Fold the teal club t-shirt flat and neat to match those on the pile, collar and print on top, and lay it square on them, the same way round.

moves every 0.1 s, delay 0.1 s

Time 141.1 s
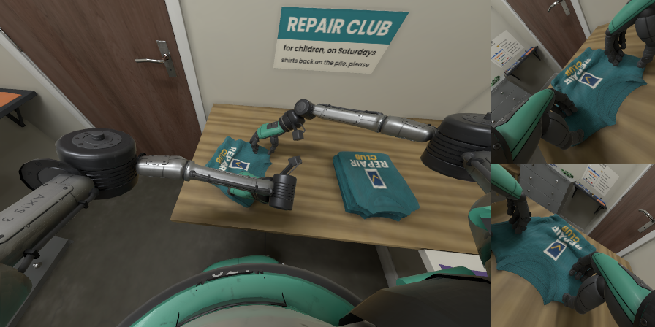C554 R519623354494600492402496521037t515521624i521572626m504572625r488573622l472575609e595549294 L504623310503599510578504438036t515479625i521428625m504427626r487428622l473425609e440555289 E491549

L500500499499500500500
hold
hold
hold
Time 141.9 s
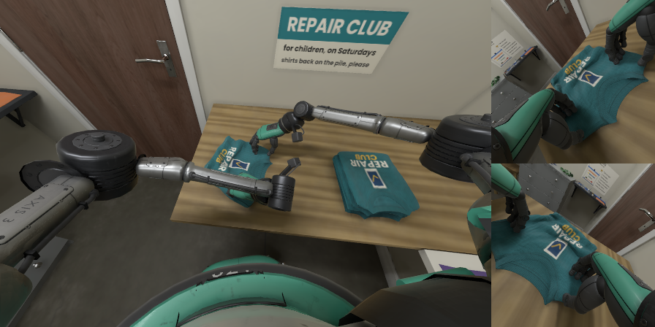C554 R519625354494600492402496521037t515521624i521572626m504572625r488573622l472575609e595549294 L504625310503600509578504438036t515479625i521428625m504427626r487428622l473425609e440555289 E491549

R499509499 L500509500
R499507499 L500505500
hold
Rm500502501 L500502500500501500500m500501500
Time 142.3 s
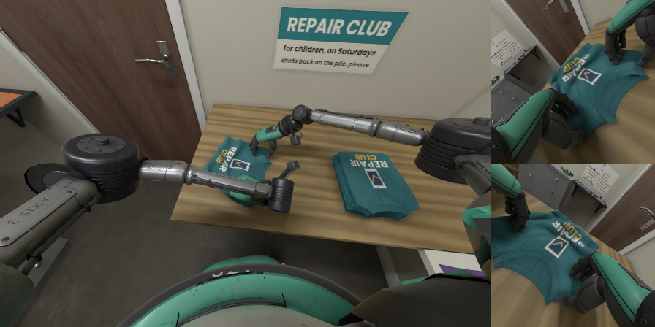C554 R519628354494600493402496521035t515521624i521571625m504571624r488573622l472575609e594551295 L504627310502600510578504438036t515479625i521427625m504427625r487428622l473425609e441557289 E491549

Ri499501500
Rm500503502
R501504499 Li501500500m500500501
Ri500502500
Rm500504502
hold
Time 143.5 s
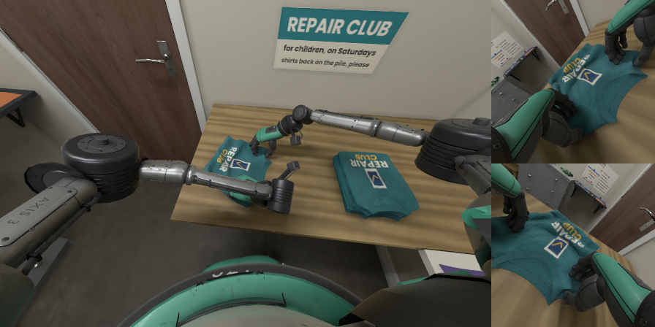C554 R519628354494600493402495521029t515525624i521569625m504568625r488568622l472569609e594551294 L504627310502599510578505437027t515473624i521431625m504431625r487433622l473430609e441557289 E491549

Rt500504500i500496500r500495500l500495500 Lt500496500i500505500m500504501r500506500l500505500
Rt500504500i500495500m500496501r500495500l500495500 Lt500496500i500505500m500504501r500506500l500505500
Rt500504500i500495500r500495500l500496500 Lt500496500i500505500m500504500r500506500l500505500
Rt500505500i500495500m500496500r500494500l500496500 Lt500496500i500505500m500505500r500506500l500505500
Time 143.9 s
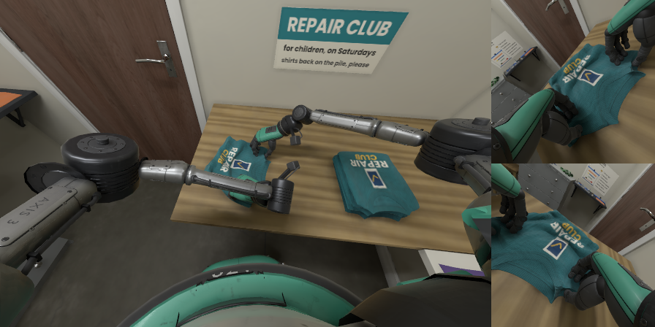C554 R519628354494600493402495521022t515528624i521565626m504565625r488562622l472563609e594551295 L504627310502599510578505437019t515469624i521435625m504436625r487440622l472436609e441557289 E491549

Rt500505500i500494500m500495500r500494500l501496500 Lt500495500i500505500m500505500r500506500l500505500
Rt500506500i500494500m500499500r500494500l501496500 Lt499495500i500506500r500506500l500505500
Rt500507499i500493499m500501500r500494500l500496500 Lt499495500i500506500m500504501r500506499l500505500
Rt500508499i500491499m500501500r500494499l500496500 Lt500495500i499507500m500504501r500506499l500505500
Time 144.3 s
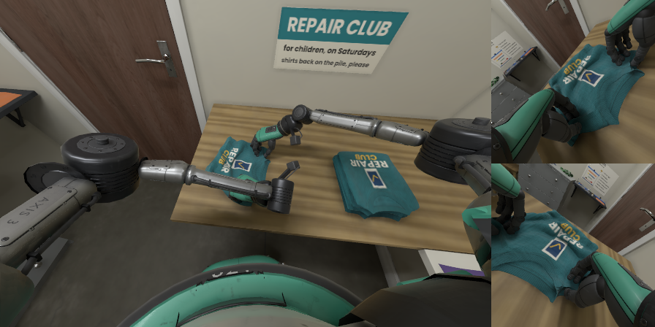C554 R519628354494600493402495521016t515531625i521561626m504563626r488555622l473558609e594551295 L504627310502599510578505437009t515465625i522440626m504441625r487448622l472443609e441557289 E491549

Rt500503499i500491499r500494499l500496500 Lt500494499i499508499m500505500l500505500
R502504499t501508498i500494498m500498500r500502499l500501500 Lt500493500i500509499m500506500l501505500
Rt502520493i499488495m500494498r500503500l500501500 Lt500492499i500506498m500506499
Rt503530488i498484493m501491497 Lt500495498m500501499
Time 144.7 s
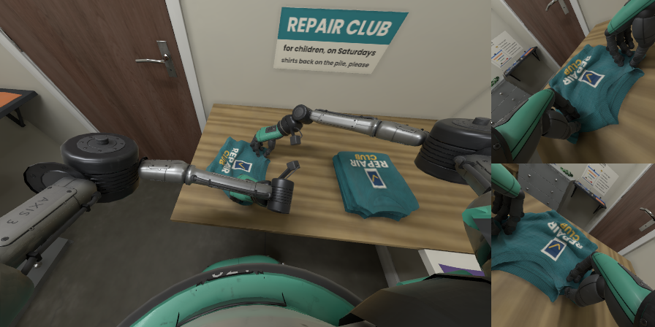C554 R519628354494600493402495521012t515533625i521556627m504564625r487550622l472554609e594551295 L504627310502599510578505437003t515463626i521445627m504445626r487453621l472449609e441557289 E491549

Rt503529487i499486494 L500502499t501483494i499510497m500505498l500501500
Lt502472488i498516494m500508496
R501503500i499484493m500495498r500499500 L500502500t504465484i498520492m500510496
Rt503526488m500494498l500499500
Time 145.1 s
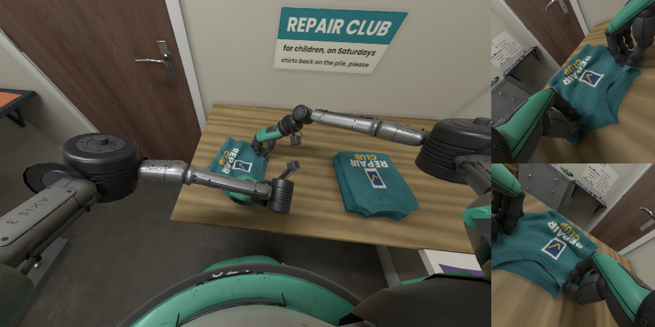C554 R519628354494600493402495521002t516540623i522554625m505559624r487553622l472555609e594551294 L504627310502599510578505437000t515462626i521447626m504446626r487453621l473451609e441557289 E491549

hold
R501504500 Li500520491
Rr500498500
L499503500
Rm500494498
hold
Ri498483493
Rt503526488
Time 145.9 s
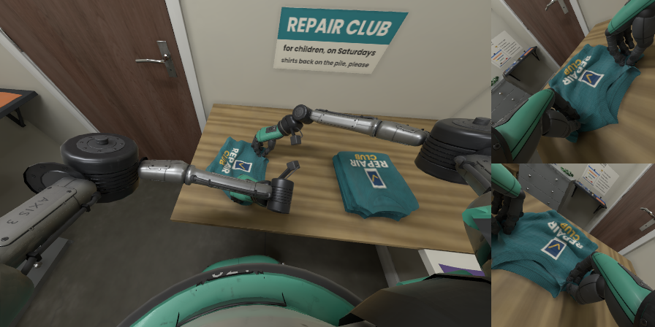C554 R519628354494600493402496521001t515541623i521555626m504559624r487553622l472554609e594551295 L504627310502599510578505437000t514461626i520447626m503446626r487453621l472451609e441557289 E491549

hold
Rm500494498l500499500
R501503500t506527488
Ri503482493
R501504500t506527487
Rm501493497r500498499
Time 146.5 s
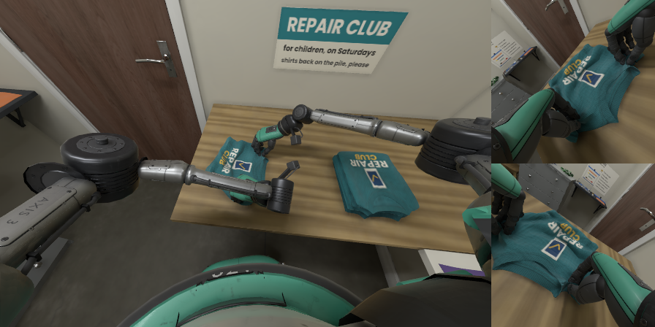C554 R519627354494600493402496521001t512541623i516555626m504558624r487552622l472553609e594551295 L504627310502599510578505437000t514461626i520447626m503446626r487453621l472451609e441557289 E491549

hold
hold
Ri503481492
hold
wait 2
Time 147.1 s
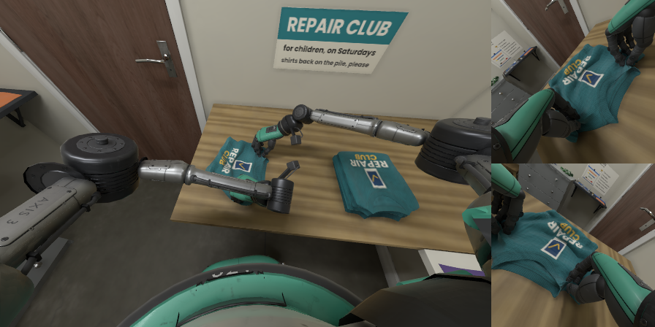C554 R519628354494600493402496521000t515541623i522554626m505558624r487551622l472553609e594551294 L504627310502599510578504437000t514461626i520447626m503446626r487453621l472451609e441557289 E491549

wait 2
R500498500500500500500 L499497500
R499492500 L498491500500499501500
R498485501500500501500l500499500 L497485501
R496479501500500502500 L497480501501499502500
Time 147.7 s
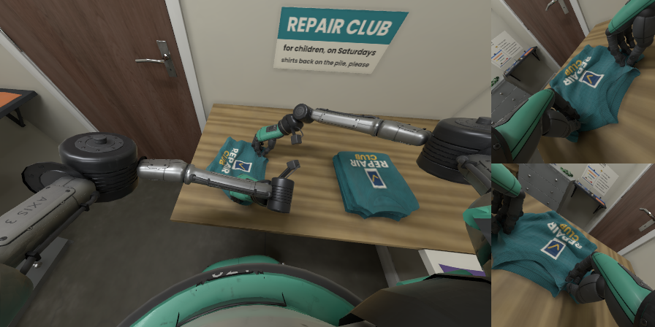C554 R519626354494600493402495521000t515542623i523554626m505558624r487551622l472553609e595551294 L504626310502599510578505437000t514461625i520447626m503446626r487453621l472451609e440556289 E491549

R496475501500501503500 L495476501501500502500
R495472502501501503500 L495473501502501503500
R494471502501502503500 L493471503502501503500e495484505
R493469502501502504500 L492469503503501503500e497476507
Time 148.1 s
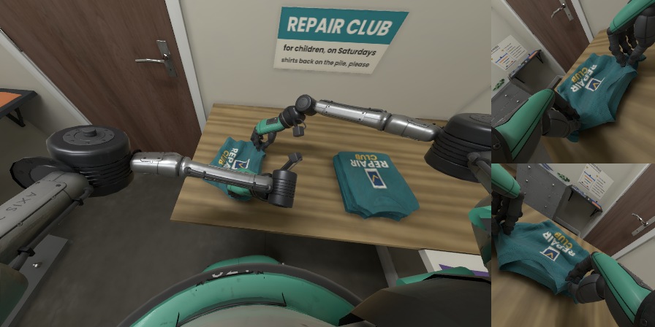C554 R517617354490599493403492522000t514543623i523554626m505558624r487551622l472552609e597548293 L502617310499599511578508438000t514461625i520447626m503446626r487453621l472451609e439553290 E491549

R493468503501502505500 L490469504503501503500e496468508
R492467503501502505500 L490468503503501504500e497464507
R491468503501502504500 L489468504503501504500e496463505
R490469503501502504500 L488469504503501504500e495466502
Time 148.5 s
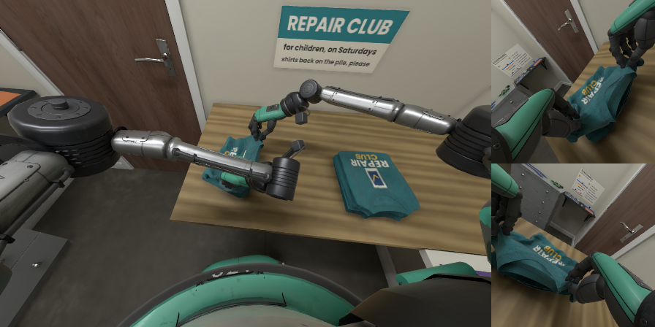C554 R514604355484599495404486524000t514543623i523554626m505558624r487551622l472552609e599544293 L498604312495599516576514437000t514461625i520446626m503446626r487453621l472451609e437541293 E491549

R490471503500502504500 L488471504502502503500e493469500
R490473503500502504500 L488473504502502503500e492472499
R491477503501502504500 L488476504502501503500e492477499
R492479503e500493502 L489479504502500503500e493479498
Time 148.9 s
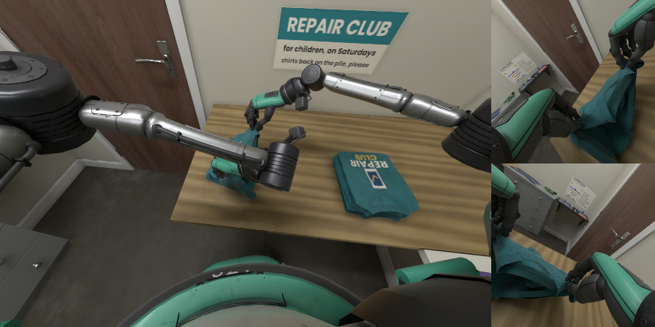C554 R510593357479598496406481527000t514543623i523554626m505558624r487551622l472552609e599541294 L493593314491598519574520436000t515461625i520446627m503446626r487453621l472451609e434528293 E491549

R494483503501501503500e499493502 L491482503501500502500e493483498
R494485502 L492485503501501502500e495485497
R497493500 L495492501
R498496500
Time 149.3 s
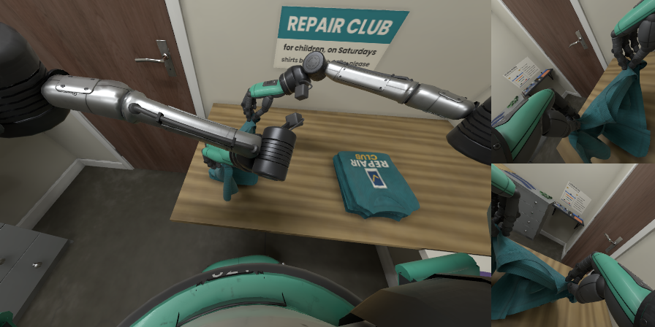C554 R507586358475597498407477528000t514543623i523554626m505558624r487551622l472552609e599539294 L489585315488597522573523436000t515461625i520446627m503446626r487453621l472451609e432521292 E491549

R500500500
hold
hold
hold
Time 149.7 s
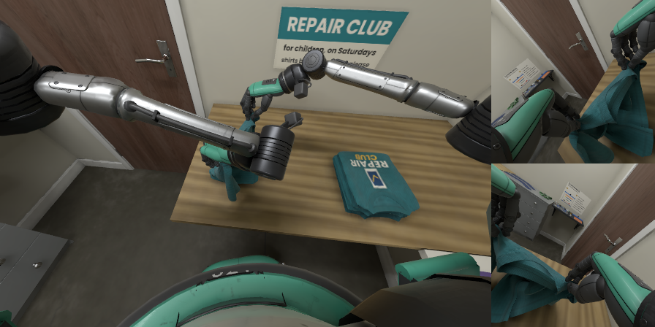C554 R506585358475597498407477528000t514543623i523554626m505558624r487551622l472552609e599538294 L488585316488597522573524435000t515461625i520446627m503446626r487453621l472451609e431520292 E491549

hold
hold
hold
hold
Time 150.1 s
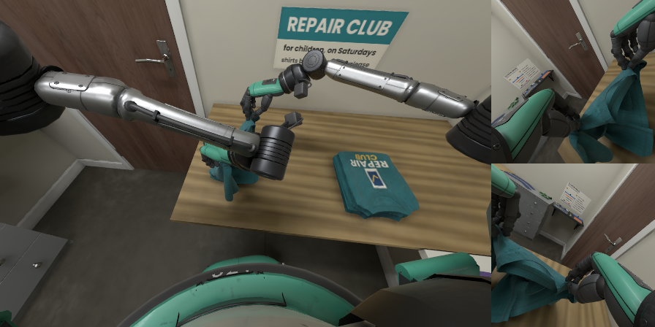C554 R507585358475597498407477528000t514543623i523554626m505558624r487551622l472552609e599538294 L488585316488597522573524435000t515461625i520446627m503446626r487453621l472451609e431520292 E491549

hold
hold
hold
hold
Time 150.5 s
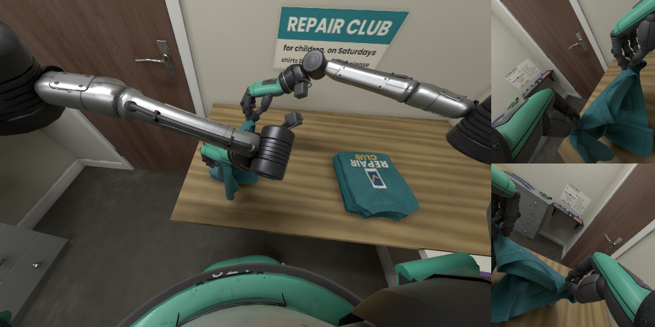C554 R507585358475597498407477528000t514543623i523554626m505558624r487551622l472552609e599538294 L488585316488597522573524435000t515461625i520446627m503446626r487453621l472451609e431520292 E491549

hold
hold
hold
hold
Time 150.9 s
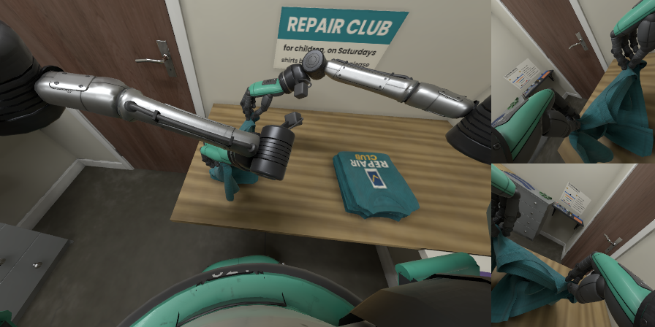C554 R507585358475597498407477528000t514543623i523554626m505558624r487551622l472552609e599538294 L488585316488597522573524435000t515461625i520446627m503446626r487453621l472451609e431520292 E491549

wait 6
R501500500 L501500499
R505501498 L506501498500500499500e506496501
R511503496 L511503496e513489501
R516506493500500499500 L516506494499500499500e520487501
R519506493500500498500 L519506492499500499500e523489501
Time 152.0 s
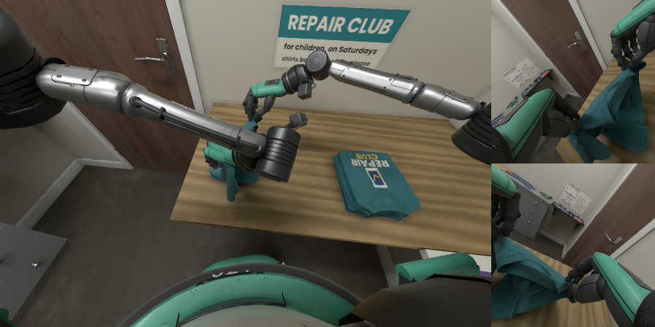C554 R509585357475597498407477528000t514543623i523554626m505558624r487551622l472552609e600538293 L491585314489597522573523435000t515461625i520446627m503446626r487453621l472451609e434518292 E491549

R521510491499500498500 L522510491499500498500e522499502
R523512491499500498500 L523512491499500498500e521513503
R524512491499500498500 L524513492499500498500e517527504
R526517490499500497500 L525517491498501498500e515537504
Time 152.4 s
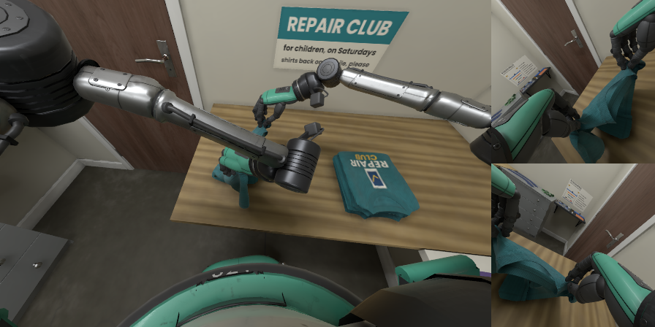C554 R518590354478597498406479529000t514543623i523554626m505558624r487551622l472552609e605539289 L500590311491597520573521435000t515461625i520446627m503446626r487453621l472451609e443518293 E491549

R527519490499500497500 L526519491498501498500e517535502
R527518491499500497500 L526519493498501498500e520527499
R527522491499501497500 L525523492498501497500e519526498
R526525491499501497500 L524525492498502497500e516529497
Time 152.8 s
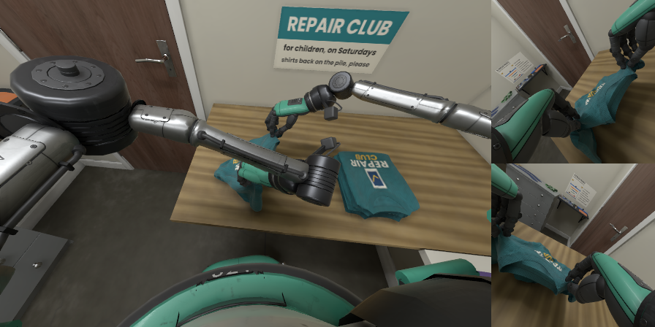C554 R529597350482598496406483529000t514543623i523554626m505558624r487551622l472552609e610539283 L511597308493598517573517434000t515461625i520446627m503446626r487453621l472451609e450531294 E491549

R525528492499501497500 L522527493498502497500e514533495
R524527493499501497500 L521527494498502498500e514535492
R522527494499501497500 L520528495498502498500e512536490
R520527495499501497500 L519527495499502498500e511534489
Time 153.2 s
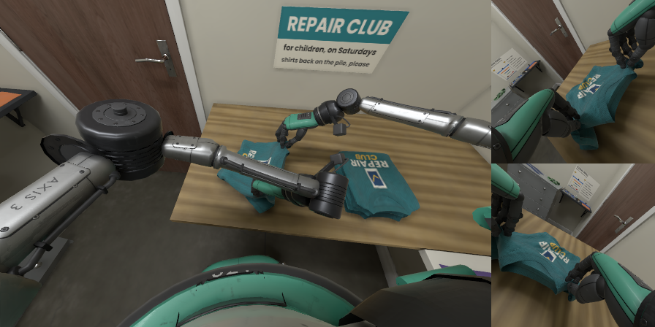C554 R539608347485599495406487531000t514543623i523554626m505558624r487551622l472552609e614541278 L520608305497599514572512432000t515461625i520446626m503446626r487453621l472451609e456544292 E491549

R517525496499501497500 L517525496499501497500e510529489
R516524496 L515523497e509526489
R514521497500500498500 L513522497499501498500e508524489
R512520498500500498500 L512520497499501499500e507523488
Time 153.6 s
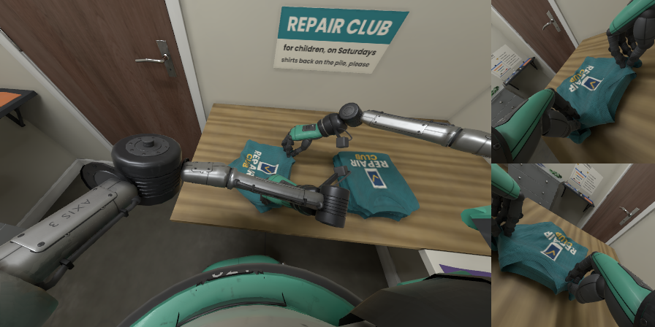C554 R546618345488599494406491532000t514543623i523554626m505558624r487551622l472552609e615542276 L527618303500599513572509431000t515461625i520446626m503446626r487453621l472451609e461556287 E491549

R509516499 L509516498499500499500e506518489
R507514498500500499500 L507513499499500499500e505513491
R503508499 L504508499
R501503499
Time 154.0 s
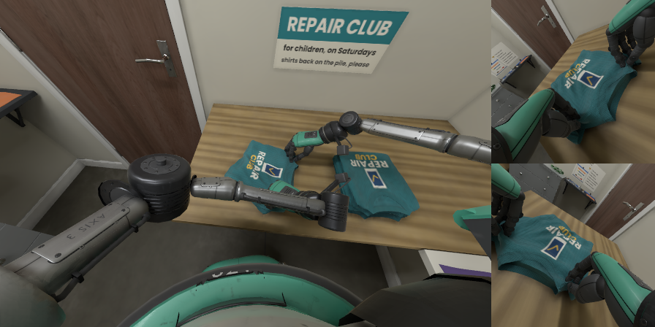C554 R549625344490599494405492532000t514543623i523554626m505558624r487551622l472552609e614544276 L530624303501599511571507430000t515461625i520446626m503446626r487453621l472451609e464563283 E491549

hold
hold
L500500500
Rt504524488i496483492l500501500
R500499500t503512494i497493496m499501499r500508501l499508502
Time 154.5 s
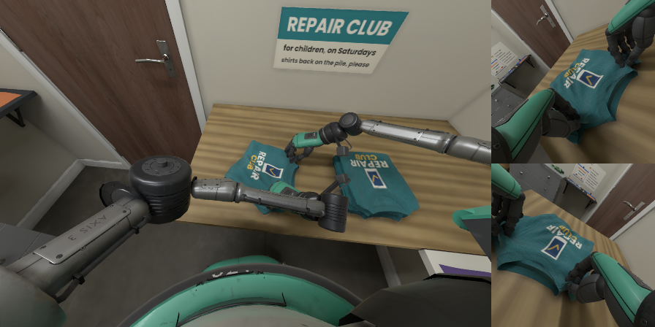C554 R550625344490599494405493532000t514543623i523554626m505558624r487551622l472552609e614544276 L530625303501599511571507430000t515461625i520446626m503446626r487453621l472451609e464564282 E491549

R500498500t502488501i500513501m499513501r500518501l498520502
R500497500t504470502i503523500m500517501r499528500l500528500
R500496500t503466503m500520501r501520499
R500495500t500477501i500517499r501511499l502512499
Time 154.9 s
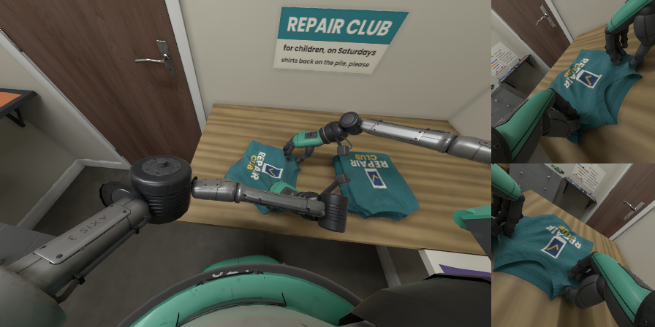C554 R550624344490599494405493532031t515526624i521571626m504572625r487573622l471576611e615544276 L530625303501599511571507430000t515461625i520446626m503446626r487453621l472451609e464564282 E491549

R500494500t500492500i500508499r501506500l501505499
R500494500r500504500
R500493500 L500499500
R501492499500500501500 L499494501e498503500
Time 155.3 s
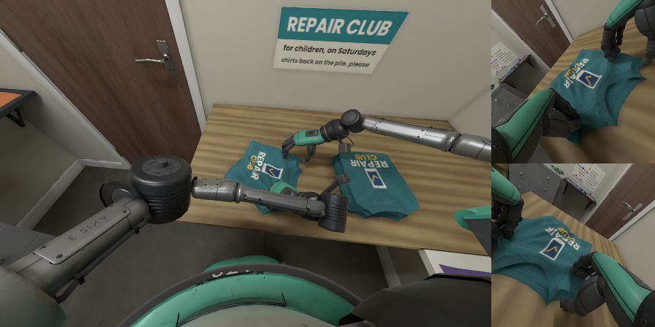C554 R550622344490599494405493532056t515511625i521582625m504582625r488582622l472584609e615544275 L530625303501599511571507430000t515461625i520446626m503446626r487453621l472451609e464564282 E491549

R502491499501500503500 L498487502e496500502
R504490498502501505500 L496482503501500501500e497489507
R504488498503501506500 L496477505e499477512
R505487498503501506500 L495474507502500501500e498470514
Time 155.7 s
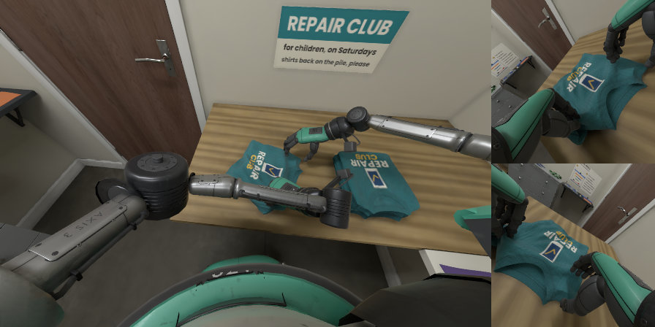C554 R551618344486599496406488532056t515511625i521582625m504582625r488582622l472584609e617542273 L529619304500599512571508430000t515461625i520446626m503446626r487453621l472451609e463563283 E491549

R504487497503501507500 L494472508e497467514
R504486498504501508500 L492470510501499502500e497467512
R503486497504501509500 L491470511501499502500e496468510
R503486497505501510500 L491469513502500503500e494468509
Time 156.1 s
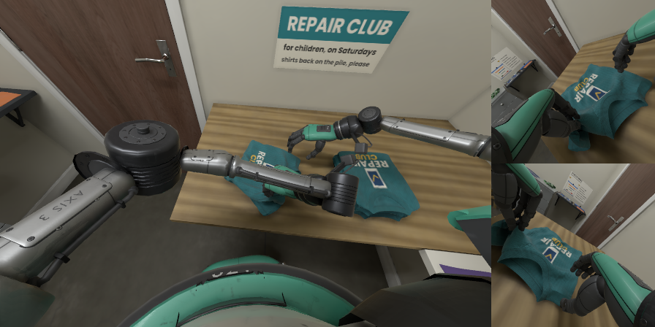C554 R552613343476597502408477532056t515511625i521582625m504582625r488582622l472584609e619541269 L527608307499599514571511431000t515461625i520446626m503446626r487453621l472451609e462550289 E491549

R503487497505501511500 L490469514503500502500e495470507
R502489496506500511500 L489471515502500503500e493472506
R501488497506500511500 L488472516502499502500e493474504
R500490497505500511500 L489474516502500502500e493478503
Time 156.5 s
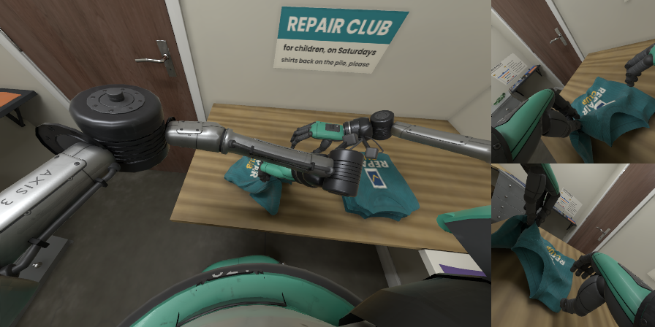C554 R552607342462592510413461531056t515511625i521582625m504582625r488582622l472584609e622540264 L522597313495598517571515431000t515461625i520446626m503446626r487453621l472451609e459538292 E491549

R500490498505500511500 L489476515502500502500e490481503
R498494498504500509500 L490481513501500502500e493486502
R498495499504500507500e501513491 L492484512501499502500e494489501
R499495499503500506500e500516491 L493486511502499501500
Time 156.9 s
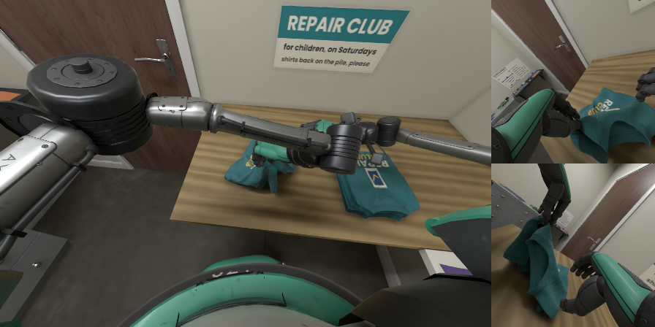C554 R551604342450585515419448528056t515511625i521582625m504582625r488582622l472584609e623540261 L518588319493598519571518432000t515461625i520446626m503446626r487453621l472451609e456531293 E491549

R501498497502501506500e500518490 L493489510502500501500
R501497499502501505500 L495492507
L497495504
hold
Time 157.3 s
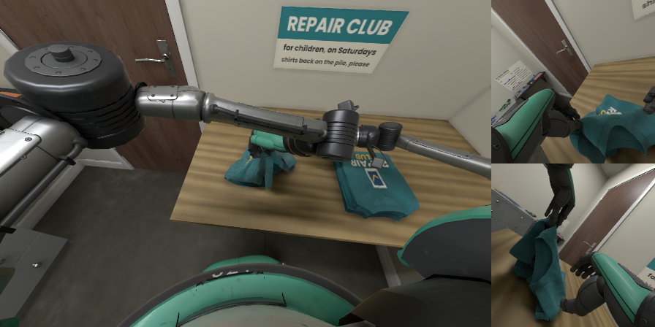C554 R551602342445581519423442526056t515511625i521582625m504582625r488582622l472584609e623545258 L516584323492597521571520432000t515461625i520446627m503446626r487453621l472451609e454527293 E491549

hold
R500500499
hold
hold
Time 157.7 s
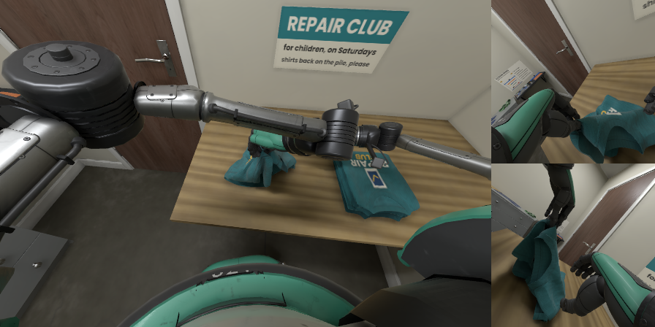C554 R551602341444581519423441526056t515511625i521582625m504582625r488582622l472584609e623545258 L516584323492597521571520432000t515461625i520446627m503446626r487453621l472451609e453527293 E491549

hold
hold
hold
hold
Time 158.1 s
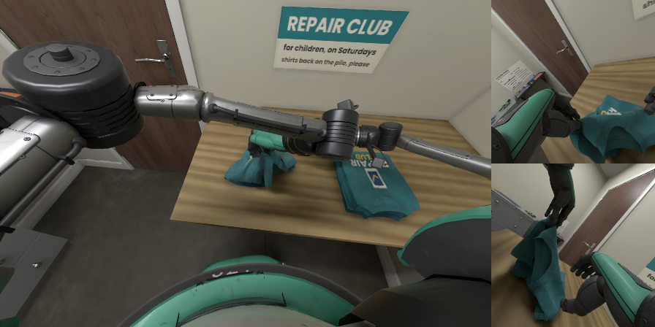C554 R551602341444581519423441527056t515511625i521582625m504582625r488582622l472584609e623545258 L516584323492597521571521432000t515461625i520446627m503446626r487453621l472451609e454527293 E491549

hold
hold
hold
hold
hold
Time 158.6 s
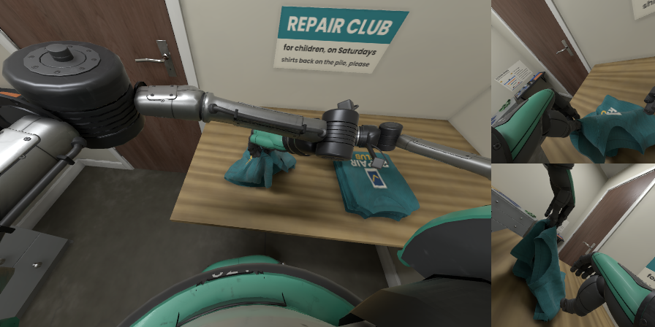C554 R551602341444581519423441526056t515511625i521582625m504582625r488582622l472584609e623545258 L516584323492597521571520432000t515461625i520446627m503446626r487453621l472451609e454527293 E491549

R499500502498502500500t500498500i500502500m500503500r500503500l501502500
R498500504496504500500t500495500i500505500m500505500r500505500l500505500e499504500
R495499505493506499500i500504500e499506499
R493500505492507499500e499506499
R490500506490508499500e498506501
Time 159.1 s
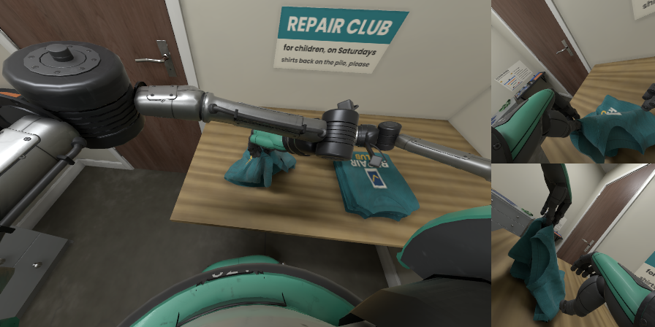C554 R550603343446582517425443533064t515508625i521586625m504586625r488586622l472589609e623546257 L516584323492597521571521432000t515461625i520446627m503446626r487453621l472451609e453527293 E491549

R489501506489509500500
R486501506489510500500
R484504504490510499500
R483505504491508499500
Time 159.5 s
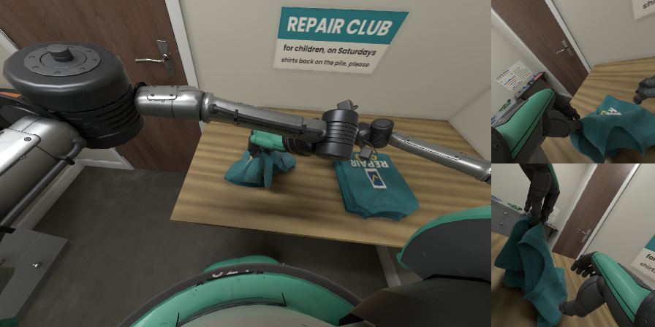C554 R546603345448585511429450550065t515507625i521586625m504586625r488587622l472589609e622548258 L516584323492597521571521432000t515461625i520446627m503446626r487453621l472451609e454527293 E491549

R483506502493506499500
R484509501
R485512499
R490509499500500500500
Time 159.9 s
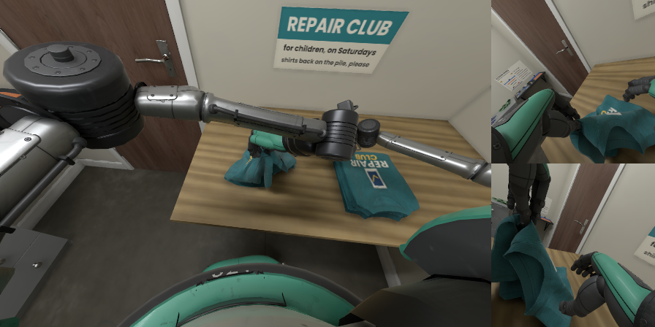C554 R540606346450586507433456560065t515507625i521586625m504586625r488587622l472589609e620550261 L516584323492597521571521432000t515461625i520446627m503446626r487453621l472451609e454527293 E491549

hold
hold
hold
R497505500
R493511501
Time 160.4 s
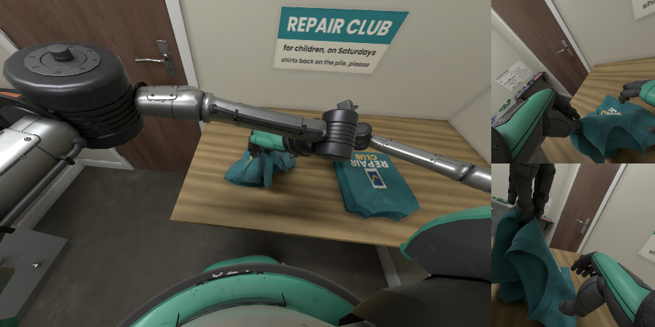C554 R537609346450586507433456560065t515507625i521586625m504586625r488587622l472589609e619552262 L516584323492597521571521432000t515461625i520446627m503446626r487453621l472451609e454527293 E491549

R489517502
R488518503
R488517502
R491514501500501500500
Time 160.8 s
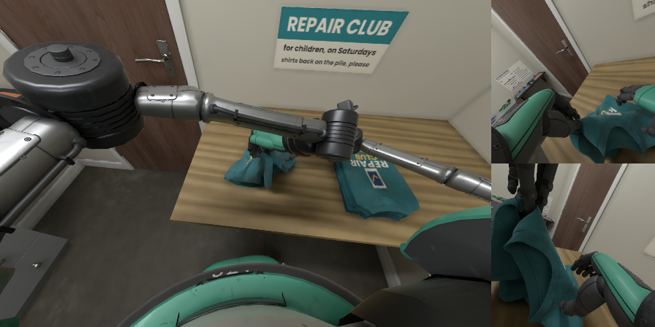C554 R533614346450586507433456560065t515507625i521586625m504586625r488587622l472589609e617557264 L516584323492597521571521432000t515461625i520446627m503446626r487453621l472451609e454527293 E491549

R495508501
hold
R500499500
hold
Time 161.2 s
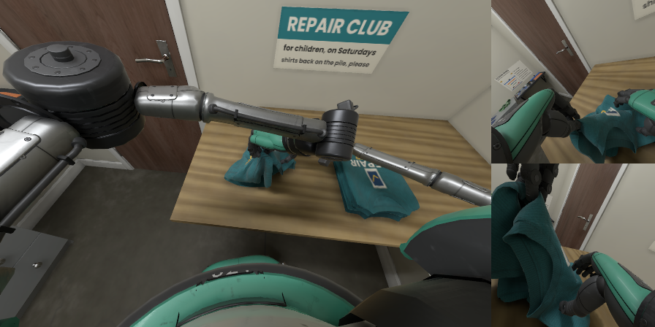C554 R531618347450586507434456561065t515507625i521586625m504586625r488587622l472589609e615560265 L516584323492597521571521432000t515461625i520446627m503446626r487453621l472451609e454527293 E491549

hold
R500500500
Rt500502500i500497500m500497500r500497500l501497500
Rt500505500i500494500m500495500r500495500l501495500
Rm500495500r500495500l500495500
Rt500504500i500495500m500495500r500495500l500496500
